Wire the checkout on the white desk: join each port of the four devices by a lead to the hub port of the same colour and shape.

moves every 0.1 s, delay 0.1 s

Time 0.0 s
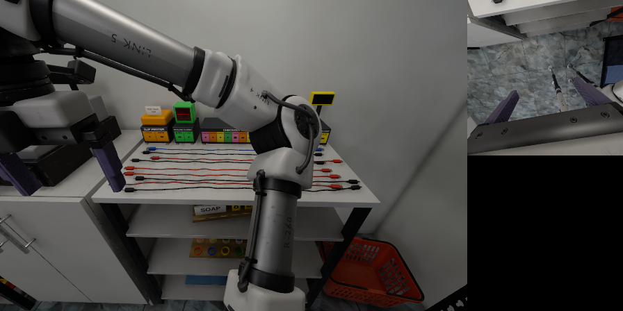C533 R444545299500600500600500506110e520530317 E496533

hold
B503500499
B513501497
B526502493
B540503490
B551504486
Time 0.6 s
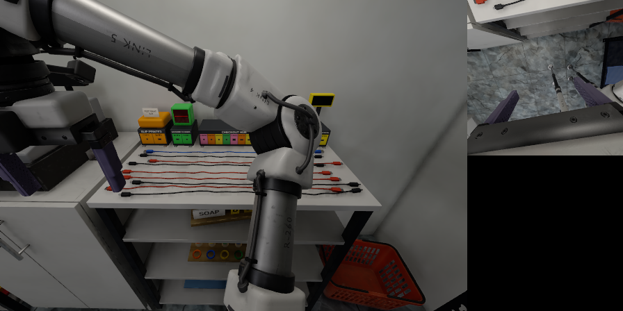C533 R444545299500600500600500506110e520530315 E496533

B559504484
B565504482
B568505482
B569505482
B566505483
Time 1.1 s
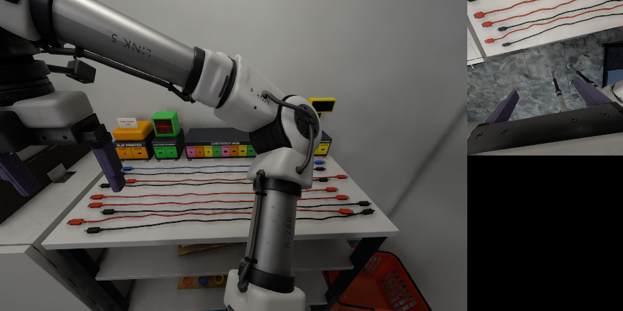C533 R444545299500600500600500506110e520530313 E496533

B561504484
B553503486
B542503488
B530502492
B516501495
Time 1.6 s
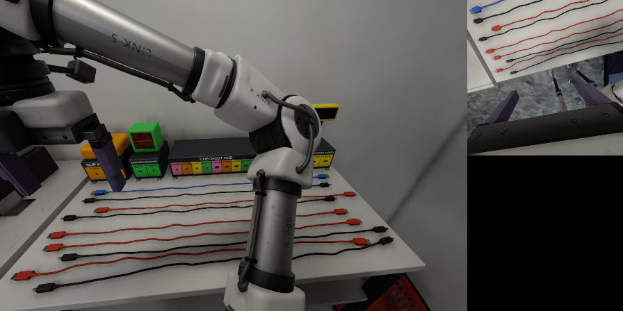C533 R444545299500600499600500506110e520530314 E496533

hold
hold
hold
hold
hold
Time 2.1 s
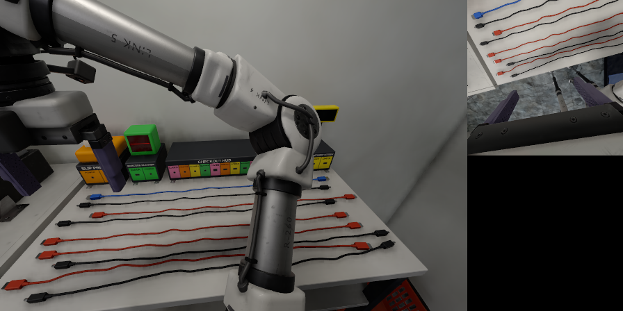C533 R444545299500600500600500506110e520530317 E496533

hold
hold
E502508
E506529
E512553
E514566
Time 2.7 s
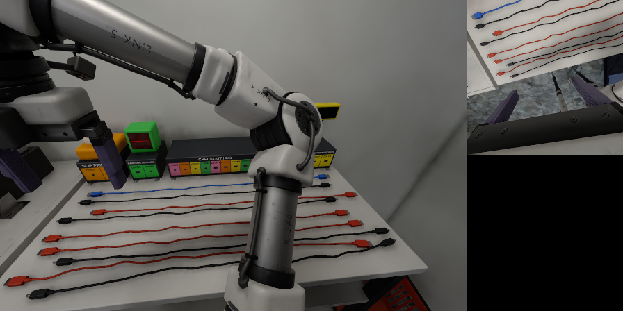C536 R445544300500600500600500505110e521529317 E497536

E512556
hold
hold
hold
hold
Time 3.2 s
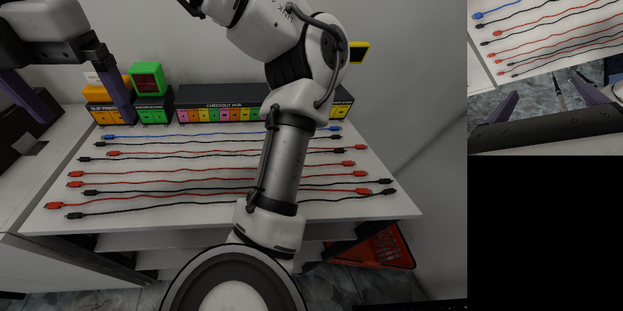C548 R448540305500600500600500500110e526525318 E500548

hold
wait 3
R498501498498500501500
R495502495496501502500
R492504491493502503500e501501500
R489504486490503504500e502500499
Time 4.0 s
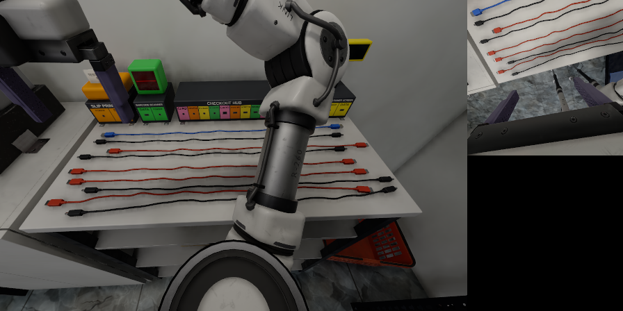C549 R447540303499600496600501499110e526525318 E500549

R487504482487504505500e502501500
R484503479484505506500e502503502
R481502476480506507500e502504503
R477498472477508508500e503505503
R475493470473511507500e503506503
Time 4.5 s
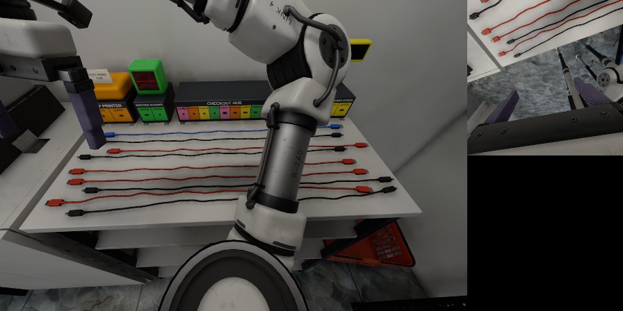C549 R438542292486593467599510487110e527527319 E500549

R473487470470514507500e503506503
R470480472467516506500e504507503
R467473476463518506500e505508503
R465466483460521504500e505508503
R462460493457523502500e506509504
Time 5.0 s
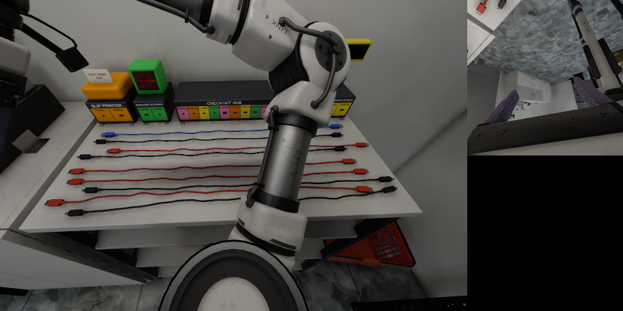C549 R422531279462559429589502455110e528529320 E500549

R460455506454525499500e505509504
R458454521451527497500e506510504
R458456539448529495500e507511504
R459463557446531492500e508511504
R461474574444531489500e507511504
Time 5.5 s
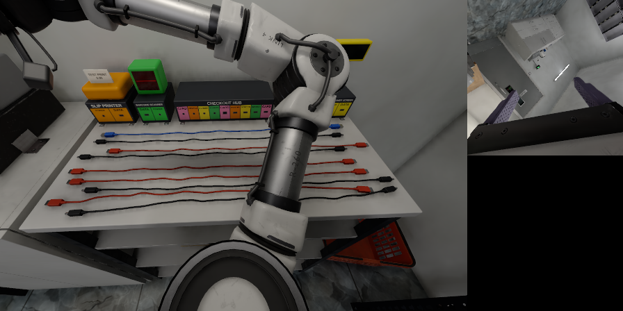C549 R402510292428500431559448438110e531533322 E500549

R464488588442531487500e507511504
R470507599441532486500e507512503
R478528605440532484500e507512503
R488549605440531482500e507512503
R497567599441530481500e505511504
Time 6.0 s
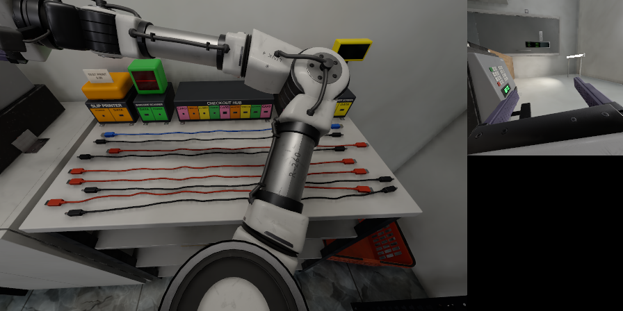C549 R389513335403479486522403491110e533537323 E500549

R505580588444529480500e502512505
R510588573447528480500e498511506
R513590557452526479500e493510508
R514583543457524479500e487509510
R511574527463520478500e481505510
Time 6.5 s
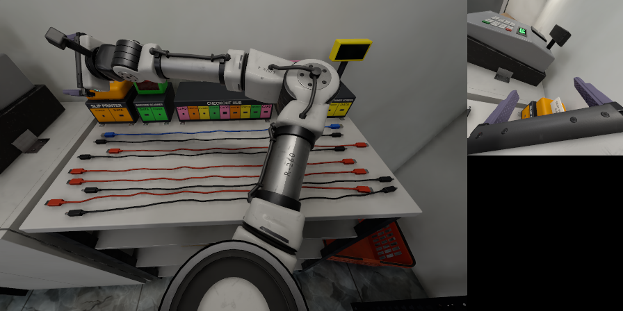C549 R393558374411530535507433574110e532543327 E500549

R506563514469516478500e474503510
R501551504475512478500e469501510
R497540498479509479500e465501510
R494530492482506480500e463500509
R492534486482503480500e461504509
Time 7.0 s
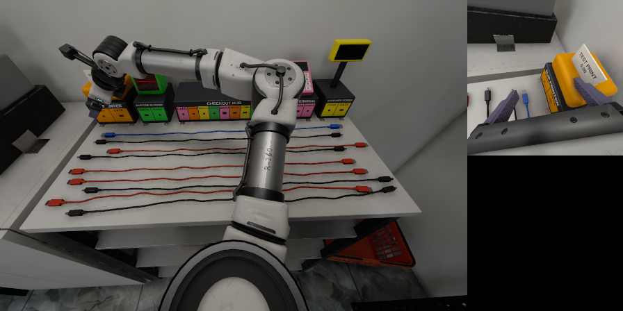C548 R394577378434567533507462592110e520544331 E500549

R490540479480500480500e461509509
R498504503500500500500e501500500
R498504503501499504500e508503500 B500500500
hold
hold
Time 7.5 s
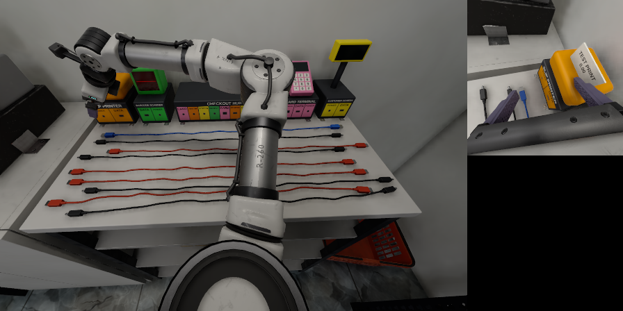C549 R394577378442573536508461592110e514540330 E500549

hold
R498494491e499505503
R498488483496499499483e499507504
R497488475494498495500e491508505
R495497472491497491466e482509506
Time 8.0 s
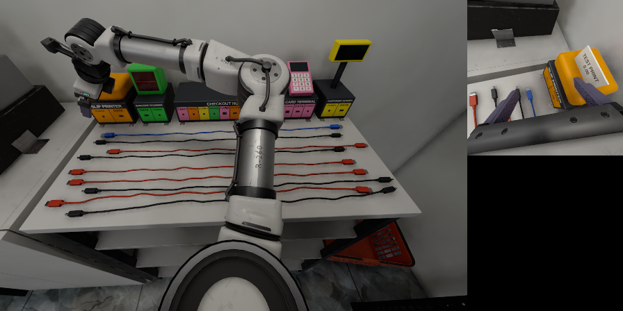C549 R393574372444577530506467594110e513543332 E500549

R492507471489496489500e475513508
R492513474488497488460e471515508
R493520478488497488460e472513506
R494528483487498488460e473512504
R496536490487498489466e476514504
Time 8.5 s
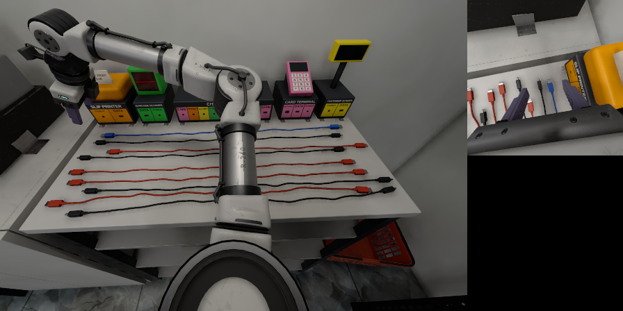C549 R390580360457590512497485599060e502548335 E500549

R496539494488499490471e477517504
R497534497490500492500e482515503
R498524498493500494500
R500512500
R500504500
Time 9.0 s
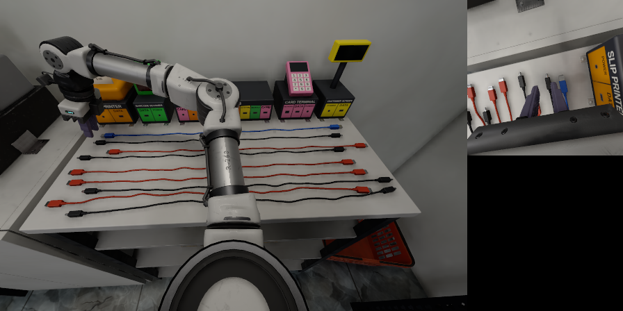C549 R388596358471596496495503600024e492555336 E500549

R500500500500500500500
R500500500
hold
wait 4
R500508501
R500515502501500500500
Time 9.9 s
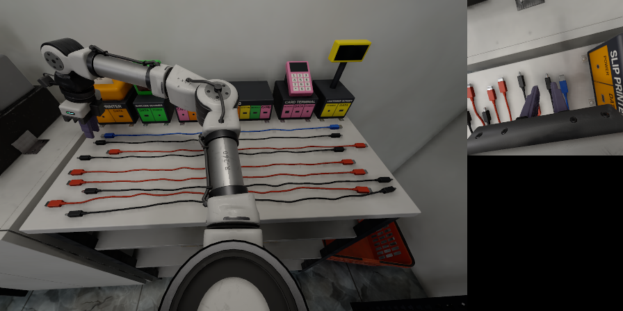C549 R388596358471596495494503600024e491556336 E500549

R500521503
R500521502
R501518501e504505501
R500513500e502504501
R500506499e502501500
